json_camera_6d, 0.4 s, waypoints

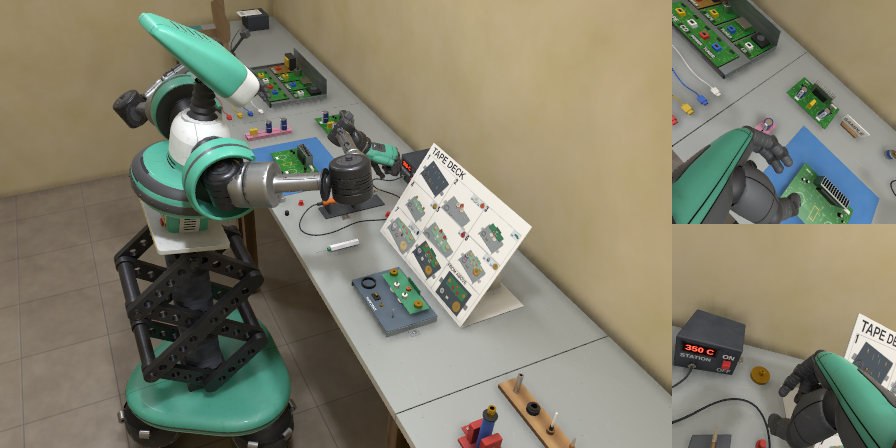R 155 -148 1814, 20 66 72, 98 -16 -12, 12, tips 15 27 124, 16 66 125, 6 44 74, -10 40 66, -21 39 59. L -243 -431 2078, 58 81 -5, -20 8 -98, 32, tips 15 -24 124, 24 -70 125, 6 -70 125, -10 -40 66, -21 -39 60. Base. Camera 1096, 2 -80 -60
{"right": {"position": [0.155, -0.148, 1.814], "rotation": [-0.036, -0.732, 0.681, 0.979, -0.164, -0.124], "gripper": 0.012, "thumb": [0.015, 0.027, 0.124], "index": [0.016, 0.066, 0.125], "middle": [0.006, 0.044, 0.074], "ring": [-0.010, 0.040, 0.066], "little": [-0.021, 0.039, 0.059]}, "left": {"position": [-0.243, -0.431, 2.078], "rotation": [0.786, -0.582, -0.211, -0.202, 0.081, -0.976], "gripper": 0.032, "thumb": [0.015, -0.024, 0.124], "index": [0.024, -0.070, 0.125], "middle": [0.006, -0.070, 0.125], "ring": [-0.010, -0.040, 0.066], "little": [-0.021, -0.039, 0.060]}, "base": [0.000, 0.000, 0.000]}

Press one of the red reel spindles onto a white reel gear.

{"right": {"position": [0.163, -0.076, 1.837], "rotation": [-0.232, -0.583, 0.779, 0.972, -0.179, 0.156], "gripper": 0.013, "thumb": [0.015, 0.027, 0.124], "index": [0.015, 0.066, 0.125], "middle": [0.006, 0.044, 0.075], "ring": [-0.010, 0.040, 0.067], "little": [-0.021, 0.039, 0.060]}, "left": {"position": [-0.243, -0.431, 2.078], "rotation": [0.786, -0.582, -0.211, -0.202, 0.081, -0.976], "gripper": 0.032, "thumb": [0.015, -0.023, 0.124], "index": [0.024, -0.071, 0.125], "middle": [0.006, -0.070, 0.125], "ring": [-0.010, -0.040, 0.066], "little": [-0.022, -0.039, 0.059]}, "base": [0.000, 0.000, 0.000]}
